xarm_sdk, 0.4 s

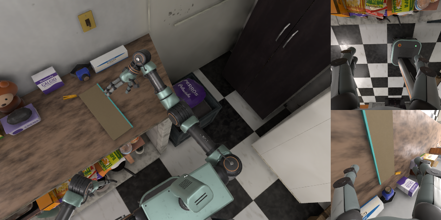R 669 7 1055, -5 67 -74, -6 74 67, 125, tips 0 -71 146, 12 70 147, -12 70 147. L 316 326 917, 0 0 -100, 0 -100 0, 126, tips 0 75 145, 12 -74 147, -12 -74 147. Camera 88 132 2113, 32 -25 -91, -51 -86 5
right.set_servo_cartesian([668.9, 6.5, 1054.8, 137.9, 0.0, -175.3])
right.set_gripper_position(840)
right.move_thumb(0.0, -71.4, 145.8)
right.move_index(11.5, 70.4, 146.5)
right.move_middle(-11.5, 70.3, 146.6)
left.set_servo_cartesian([315.6, 326.0, 917.1, 180.0, 0.1, 0.0])
left.set_gripper_position(850)
left.move_thumb(0.0, 75.1, 145.4)
left.move_index(11.5, -74.1, 146.5)
left.move_middle(-11.5, -74.1, 146.5)

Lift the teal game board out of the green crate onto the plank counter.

finish()
